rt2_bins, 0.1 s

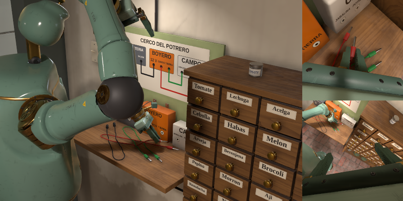R 294 -172 616, 53 42 -73, 84 -36 41, 110. L 523 260 58, 53 -32 -78, -51 -86 1, 13. Base. Camera 34 -1157 849, 29 88 -37, 95 -31 1

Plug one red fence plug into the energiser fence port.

0 128 128 128 128 128 128 0 124 133 131 128 128 142 255 128 128 128
